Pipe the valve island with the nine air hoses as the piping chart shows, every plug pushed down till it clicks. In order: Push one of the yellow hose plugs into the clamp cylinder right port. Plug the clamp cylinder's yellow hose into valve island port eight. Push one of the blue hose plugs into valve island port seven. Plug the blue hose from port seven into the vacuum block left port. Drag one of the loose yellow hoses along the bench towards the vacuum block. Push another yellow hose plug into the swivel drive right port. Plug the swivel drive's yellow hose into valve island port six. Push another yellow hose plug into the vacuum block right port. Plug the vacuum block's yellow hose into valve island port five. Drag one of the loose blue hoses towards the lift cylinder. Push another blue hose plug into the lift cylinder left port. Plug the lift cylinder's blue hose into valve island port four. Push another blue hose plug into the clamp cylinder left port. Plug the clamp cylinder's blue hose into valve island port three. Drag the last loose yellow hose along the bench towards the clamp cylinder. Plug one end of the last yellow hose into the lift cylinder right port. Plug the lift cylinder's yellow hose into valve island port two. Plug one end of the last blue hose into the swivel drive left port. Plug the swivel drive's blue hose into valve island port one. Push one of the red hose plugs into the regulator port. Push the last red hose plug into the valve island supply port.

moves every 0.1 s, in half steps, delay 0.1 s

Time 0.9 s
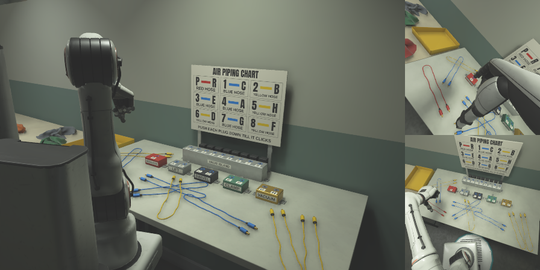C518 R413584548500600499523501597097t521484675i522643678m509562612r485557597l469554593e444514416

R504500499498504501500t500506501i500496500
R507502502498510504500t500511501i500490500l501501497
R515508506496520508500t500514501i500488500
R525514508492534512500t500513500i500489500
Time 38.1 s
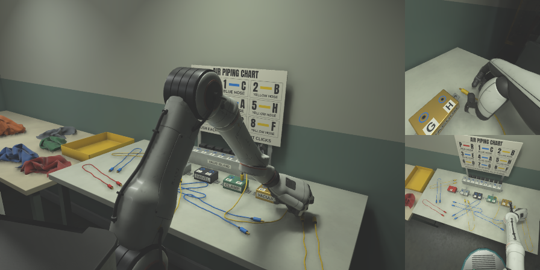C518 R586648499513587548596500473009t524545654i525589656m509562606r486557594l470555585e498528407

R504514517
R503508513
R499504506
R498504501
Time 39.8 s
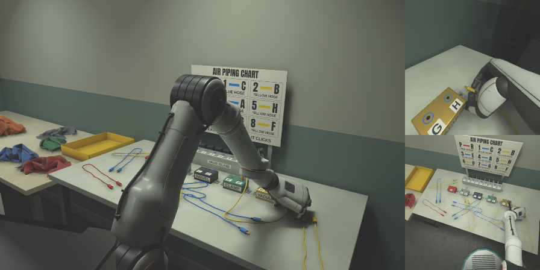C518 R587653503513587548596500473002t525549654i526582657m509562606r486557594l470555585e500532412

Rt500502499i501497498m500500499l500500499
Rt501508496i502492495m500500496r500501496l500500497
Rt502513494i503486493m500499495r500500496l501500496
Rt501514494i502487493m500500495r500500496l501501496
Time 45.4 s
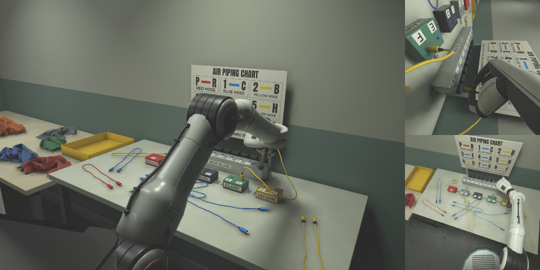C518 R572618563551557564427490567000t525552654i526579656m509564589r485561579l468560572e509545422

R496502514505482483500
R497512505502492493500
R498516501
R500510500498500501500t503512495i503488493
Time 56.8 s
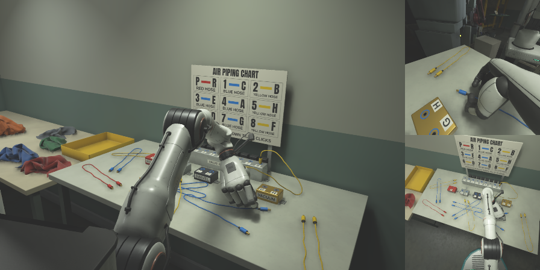C518 R553645496549587494490499401010t524544655i525589657m509562605r486557594l469555585e492556440

R525520496503506497500
R529526495
R526522494500502500500
R522516495
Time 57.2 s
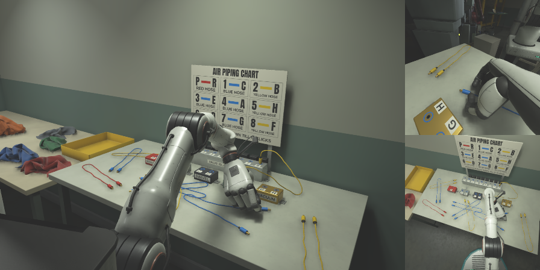C518 R558649495550586494487500401010t524544655i525589657m509562605r486557594l469555585e495560441

R516510497
R507506497
R500504497
R499506498
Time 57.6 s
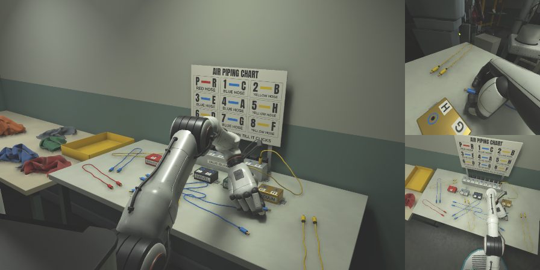C518 R561652495550586493487500401010t524544655i525589657m509562605r486557594l469555585e496562442

R499508498
R499508498
hold
R500508497
hold
Rt500502500i500498500
Rt499504500i500496500
hold
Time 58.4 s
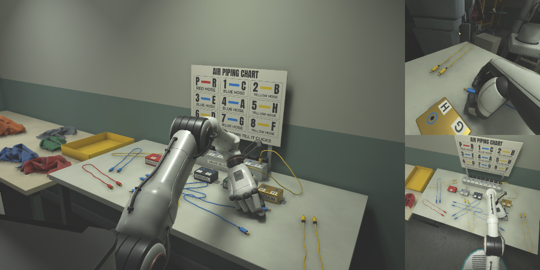C518 R560652495550586494487500401009t525545654i525588656m509562605r486557594l469555585e496562442

Rt499503501i500496501
Rt499502501i500496501
Rt499502501i500496501
R500508497500500500500t499503500i500496500
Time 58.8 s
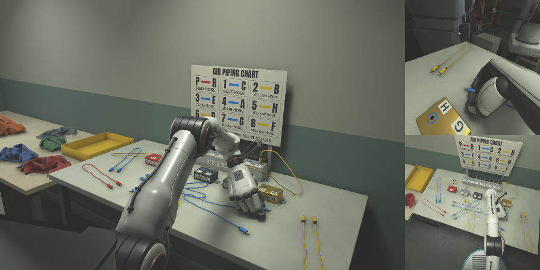C518 R560652495550586494487500401002t525549655i526583656m509562605r486557594l469555585e496562442

Rt499504500i501496500
Rt499501499i500498499
Rt500507497i501493497m500500497r500501497l501501497
Rt500512494i502488494m500499495r500500496l501501496
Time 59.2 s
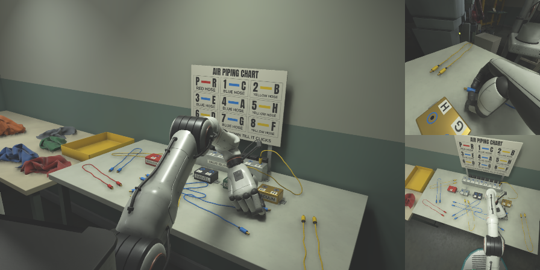C518 R560652495550586494487501401000t526550654i526581656m509562605r486557594l469555585e496562442

Rt501514493i503487493r500500496
Rt501515493i503486493m500500495r500500496l501501496
Rm500500495r500500496
Rt500514494m500500496r500501496l501501497
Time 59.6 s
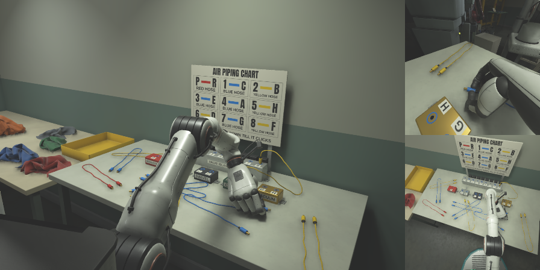C518 R560653495550586494487501401000t526552653i527579655m509561599r486557589l470557580e496562442

Rm500500496r500501496l500501497
Rm500500496r500501496l500501497
Rm500500496r500501496l500501497
R500502497m500501497r500501496l500501497
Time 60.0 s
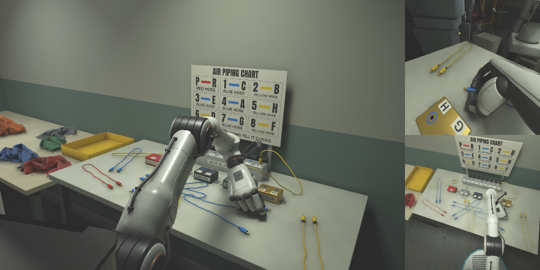C518 R560653495550586494487501401000t526552653i528579655m509561593r486558583l470558575e496562442

R501490494500500500500
R499472496m500502498r499502498l500501498
R500448500504496499500t502513494i501488494m500502498
R501434504506488501500t501509496i500492496m500502498r499502498
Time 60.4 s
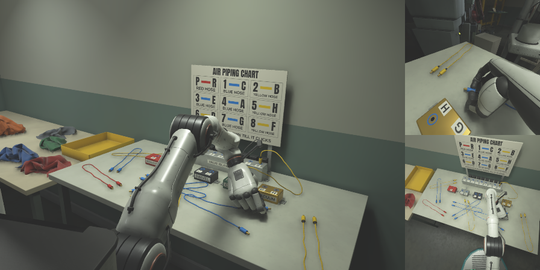C518 R560649495550586495487501401000t525552654i528579656m509563590r486560580l469560572e495558440

R501438514501476504500
R503450526496462508500t501508497i500493497r500501499
R503454539490446510500t501509496i501492496
R502452547487436513500t502511495i502490495
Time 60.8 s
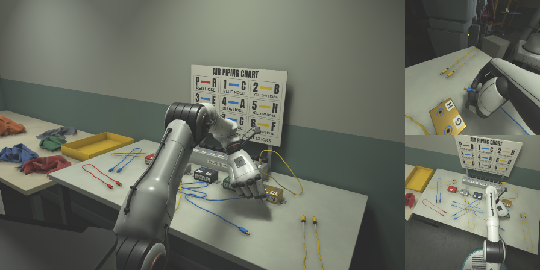C518 R561638499547588504504502400000t525551654i526579656m509565588r486561579l469560572e493551436

R503452552483432511500t502513494i502489494
R506454555481430508500t502514494i503487493
R504458556479432506500t502515493i503486492
R502458557477432503500t502516493i503485492
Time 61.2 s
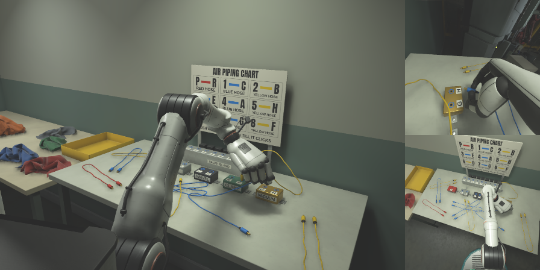C518 R561629510534593513552493415000t525552654i526579656m509565588r486561579l469560572e489545432

R502462557476434502500
R501464558475434497500
R502466560473434496500
R501468561471434493500
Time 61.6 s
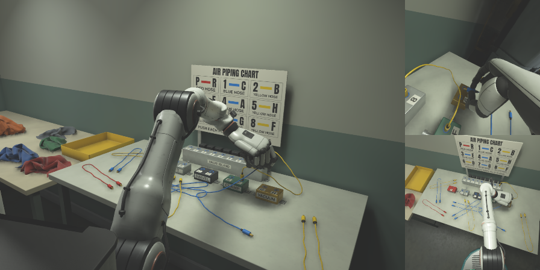C518 R561621523526596509586481453000t526552654i528579656m509565588r486561579l469560572e487543431

R499474560468436490500
R498478561469438487500
R498480561467438485500
R497482559465438482500
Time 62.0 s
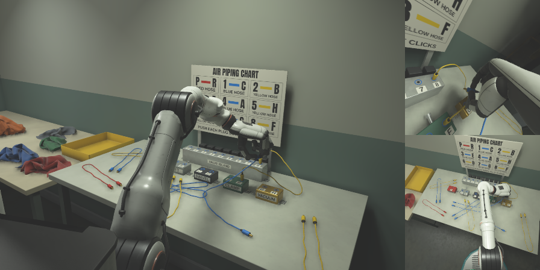C518 R561616536530595497595470503000t526552655i528579656m509565588r486561579l469560572e486544432

R495486561464440480500
R495492561464442478500
R495494561464444475500
R494496559463444473500
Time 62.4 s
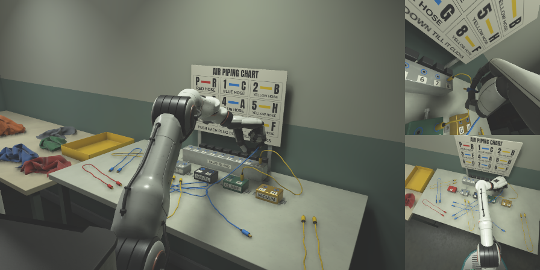C518 R562612550549586485575468558000t526552655i528579656m509565588r486561579l469560572e485549436

R494500556461444470500
R496504555461446467500
R496506555461448467500
R496508552464450468500
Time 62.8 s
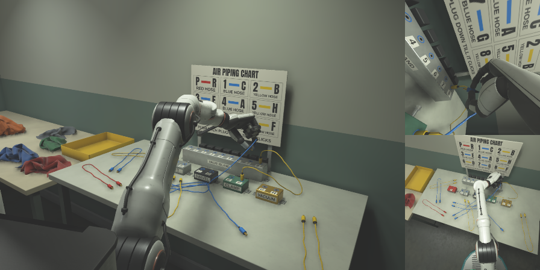C518 R562612562572568485539479590000t526552655i528579656m509565588r486561579l469560572e485554440

R497514544469458471500
R498520532475468479500
R499530518484480487500
R501538507491490495500
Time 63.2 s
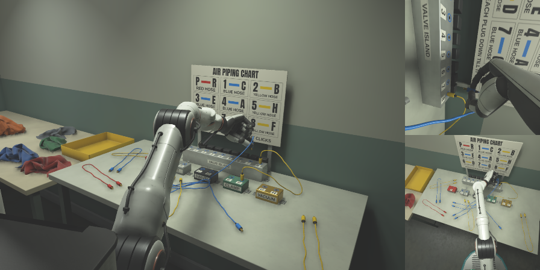C518 R562614571586551492512496599000t526552655i528579656m509565588r486561579l469560572e485558442

R501534502t501515493i501486493
R500522500498498501500t500510495i500490495
R499508498t500507497i500492497
R500502497
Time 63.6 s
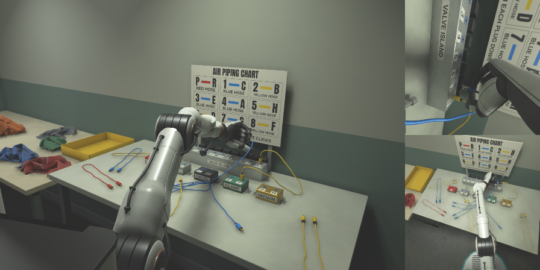C518 R562620572587548493507500600000t525552655i527579657m509565588r486561579l469560572e485561444

Ri501492496
hold
Rt500508496
hold
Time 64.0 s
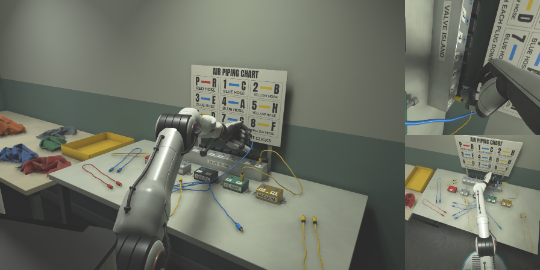C518 R562621572587549494507500600000t525552655i526579657m509565588r486561579l469560572e485561444

hold
hold
R499500498
R497512500504500502500
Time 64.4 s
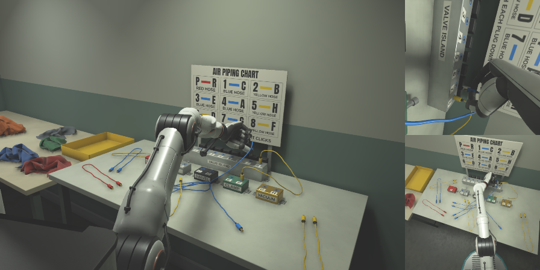C518 R562621572587549494507500600000t525552655i526579657m509565588r486561579l469560572e485561444

R496526501507500502500
R500528500506500501500
R500522500t501510496i502490495
R500516497t501512495i502489494
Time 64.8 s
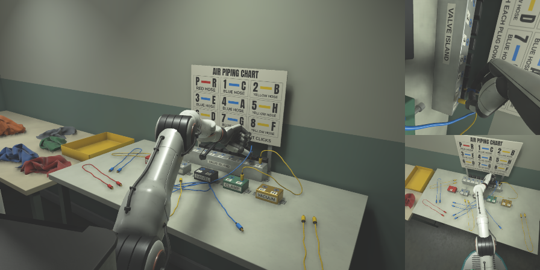C518 R561626573587550495507497600000t525552655i526579657m509565588r486561579l469560572e485562444

R499514496t501508496i502492496
R500510497
R500510497i501492496
Rt501510496i501490495
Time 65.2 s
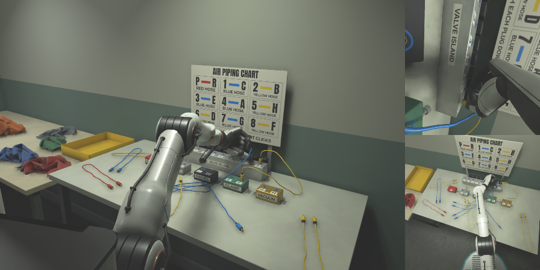C518 R561629573587550496507497600000t525552655i527579657m509565588r486561579l469560572e486563445

R500504497t501512495i501489494
Rt502513494i503487493
Rt502515493i503486492
Rt502516492i503484491
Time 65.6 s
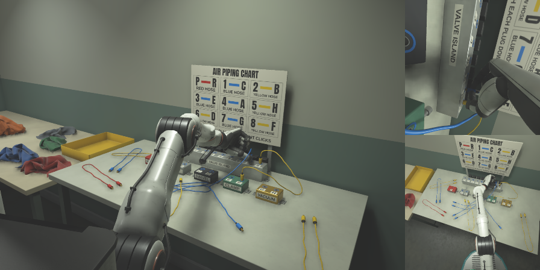C518 R561629573587550496507497600000t524552655i526579657m509565588r486561579l469560572e486563445

Rt502517492
hold
hold
R500506497
R503512497
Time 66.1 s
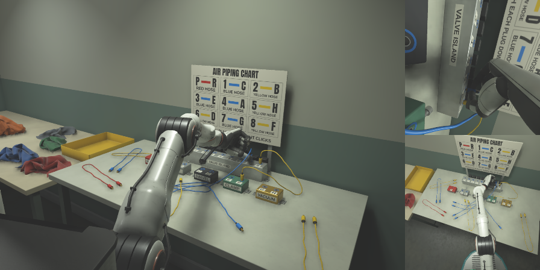C518 R561630573587550495507497600000t524552655i526579657m509565588r486561579l469560572e486563445

R503516497
R502518496
R499518496
R499518496
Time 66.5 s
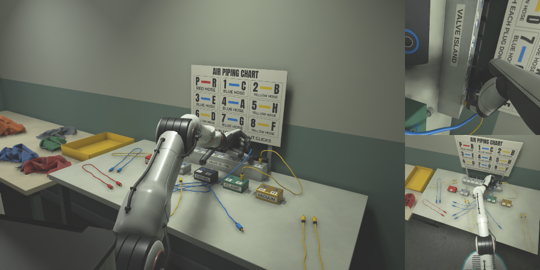C518 R561630573587550496507496600000t523552655i526579657m509565588r486561579l469560572e486564445

R499518496
R496520495
R496520495
R496522495
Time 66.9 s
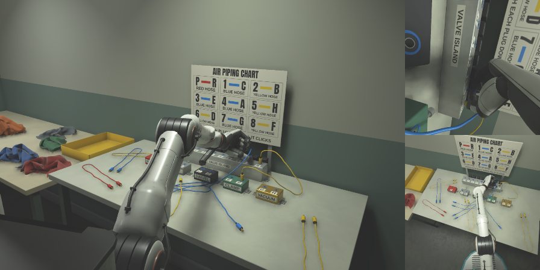C518 R561631573587550496507496600000t522552655i526579657m509565588r486561579l469560572e486564445

R496524495
hold
hold
R497512497t505514493i503486492m500499502r500500501l501499501
R499500498t504506496i501495496m500498507r500500504l500500504
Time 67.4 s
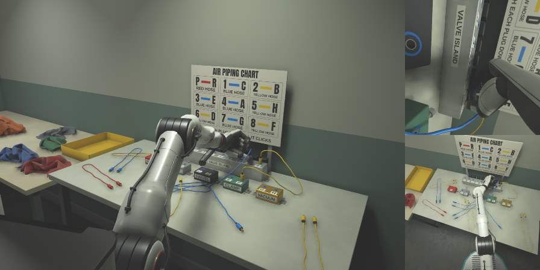C518 R561631573587550496507495600000t522552655i526579657m509564589r486561579l469560572e486564445

R499498498t503496500i500506499m500499509r500497511l501498506
R497496497t502493501i499509500m500499508r500497507l501497507
R500486497497500500500t501492501i498510501r500499504
R505474496t500495500i499507501m500500503r500500503
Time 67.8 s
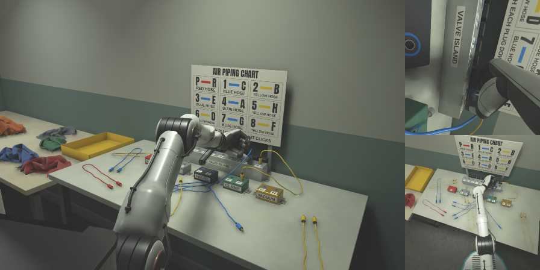C518 R560630573586550495507497600006t525547655i525586656m509562598r486558588l469557579e485564445

R508466494496500501500i500502500m500500503l500500502
R506468495i500499500m500500503r500500503l500500502
R505482496t500501500m500500503r500500503l500500502
R503500497m500500503l501500502
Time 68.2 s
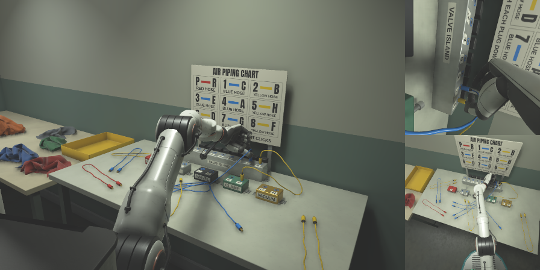C518 R562624572586550494507499600010t524544655i525589657m509562602r486558592l469556582e486562444

Rm500500503r500499502l501500502
R500502497
Rl500499501
hold
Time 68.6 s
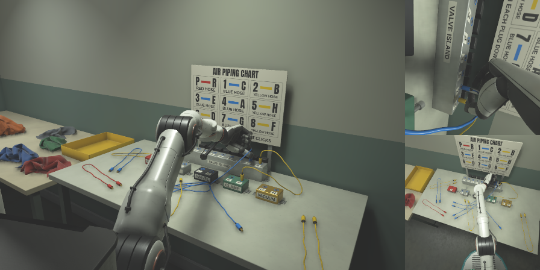C518 R562625572586550494507499600009t525545655i525589657m509562605r486557594l470556584e486562445

Rt500502500i501497500
Rt500504500i501495500
Rt500504500i501495500
Rt499503500i500495500
Rt499503500i500495500
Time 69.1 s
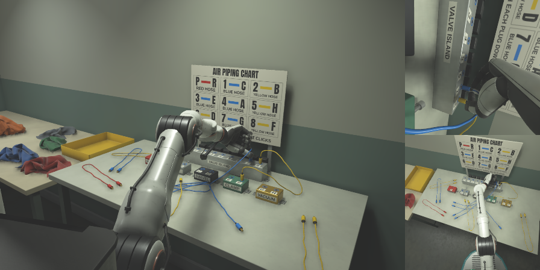C518 R562625572586550494507499600003t525549655i526584657m509562605r486557594l469555584e486562445

Rt500503500i500495500
Rt500503500i500494500
Rt500504500i501494500
Rt500504500i501494500
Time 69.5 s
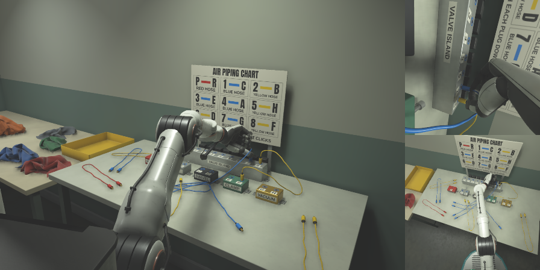C518 R562625572586550494507499600000t524552655i526578657m509562605r486557594l469555584e486562445

Rt500499500i500498499
Rt501504498i501494497m499500499r500500499l501500499
Rt501509495i502490494m500500495r500500496l501501496
Rt501512494i502488493
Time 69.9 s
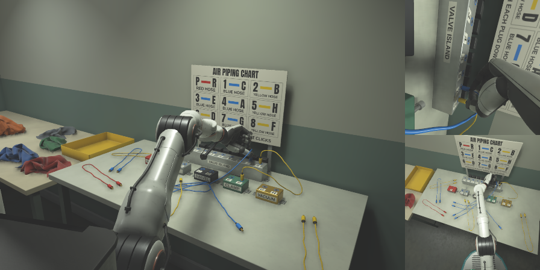C518 R562625572586550494507499600000t524553655i526576658m509562604r486557593l470555584e486562445

Rm500500495r500500496l501501496
Rm500500496r500500496l501501497
Rm500500496r500500496l501501497
Rm500500496r500501496l500501497
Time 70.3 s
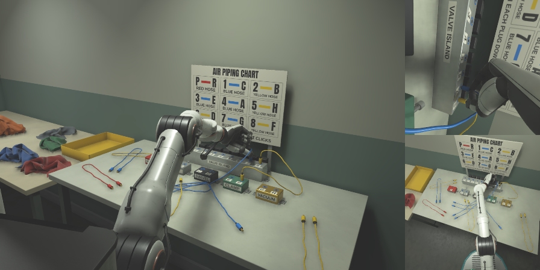C518 R562625572586550494507499600000t524554654i526575657m509562598r486557588l470557578e486562445

R500506497m500500496r500501496l500501497
R500512497m500500496r499501496l500501497
R500520497m500500496r499501496l500501497
R500526497
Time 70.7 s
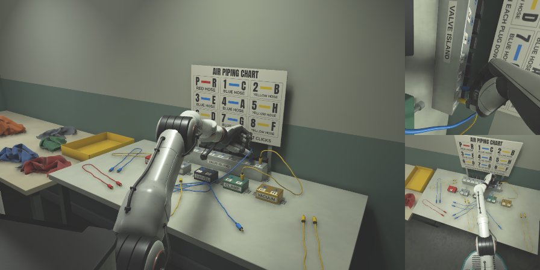C518 R562626573587550495507499600000t524554654i526575657m510562592r486558582l470559574e486563445

R499526496m500501497r500502498l500501498
R496520495
R496518495
R493520495t503510496m500501500r499502499
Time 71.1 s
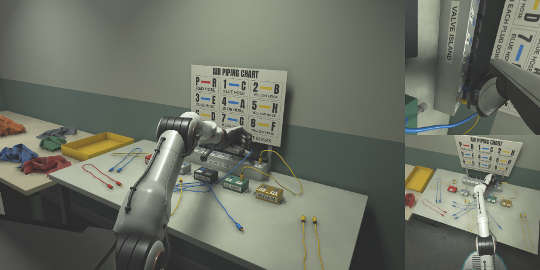C518 R562627573586550495507498600000t522554653i526576657m510563589r486560580l469560572e486563445

R493520495497500500500
R492522493
R493522495
R496524495
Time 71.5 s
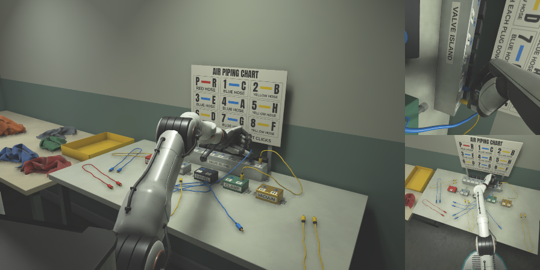C518 R562627573587550495507499600000t521555653i526577658m510564589r485561580l469560572e486563445

hold
hold
R497512497t504508497i502490494m500500501r500500501l501499501
R499502498t504500499i501498497m500500503r500498506l502497503
R499500498t503492501i499508498m499499508r500496512l502497509
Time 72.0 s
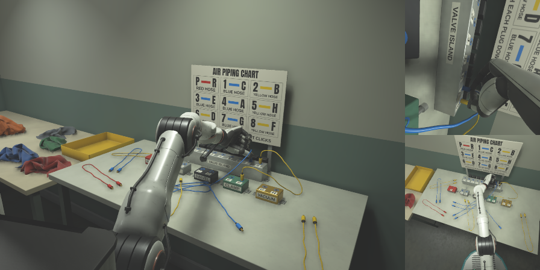C518 R562627573586550494507499600000t521555653i526577658m510564589r485561580l469559572e486563445

R497500497t503490502i499512499m499498509r500498507l501498507
R497498497t502491502i498512501l500499504
R497490497t501494501i499505501m500500503r500500503l500500502
R489488499m500500503r500500503l500500503
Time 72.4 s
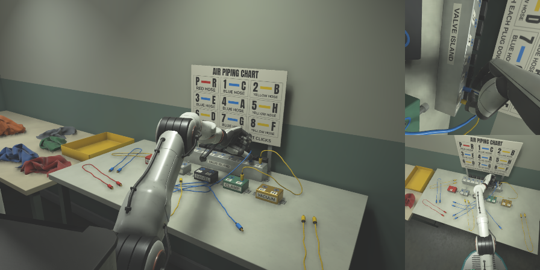C518 R561627573586550494507500600008t524546655i525588656m509562599r486558589l470556580e486563445

R479482499t500498499m500500503r500500503
R470470498m500500503r500499502l500500502
R469460500t499500499m500500503l501500502
R473458499t499501500m500500503
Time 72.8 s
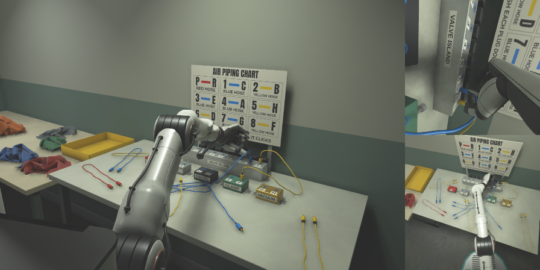C518 R557623573587550494507500600012t525543654i525589657m509562602r486557593l469556584e483560444

R479462499m500500503
R487476497
hold
Rt500501501
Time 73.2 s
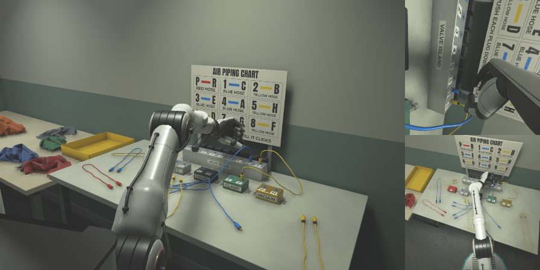C518 R553617573587550494507500600010t524544654i525589657m509561605r486557594l470556585e482558443

hold
Rt500501500
hold
R489498499498498501500
R466498499498496501500
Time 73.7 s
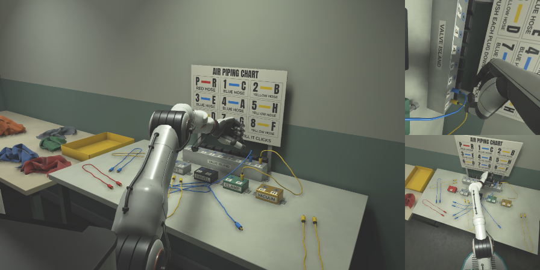C518 R553617573587550494507500600009t524545655i525589657m509561605r486557594l470556585e482558443

R432496501496492501500
R399496502494486499500
R398500495493482501500
R430502480494480502500
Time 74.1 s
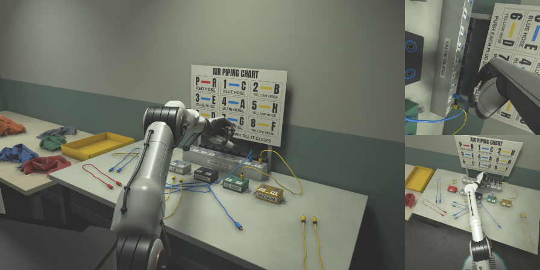C518 R536617574587550500498503600009t524545655i525589657m509561605r486557594l470556585e475552440

R470504465495476504500
R494506451496472508500
R508510440496470514500
R511510434498470517500
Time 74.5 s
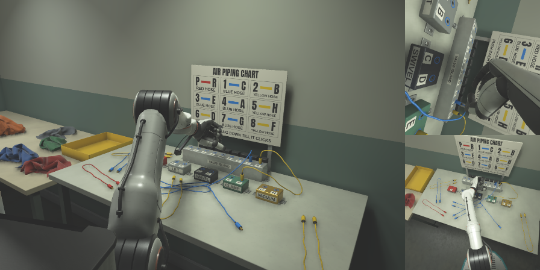C518 R529618569585551512482506598009t524545655i525589657m509561605r486557594l470556585e475542432

R510510433498472520500
R510510433496474521500
R511510434498476523500
R511512434497476525500
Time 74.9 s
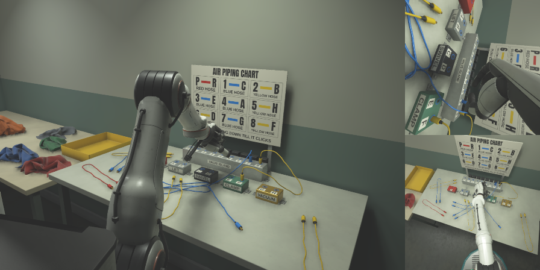C518 R529620556573561529460504592009t524545655i525589657m509561605r486557594l470556585e480529417

R511514434497476525500
R511518434494478525500
R511520434493478526500
R513516436491478528500
